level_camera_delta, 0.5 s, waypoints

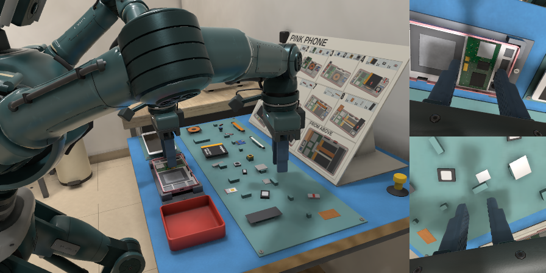R 130 322 571, 1 100 -1, -3 1 100, 25. L -114 339 666, 0 100 -1, -31 1 95, 44. Base. Camera 376, -3 40 92, 100 9 0

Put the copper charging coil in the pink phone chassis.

L535481668500501500505 B500500500
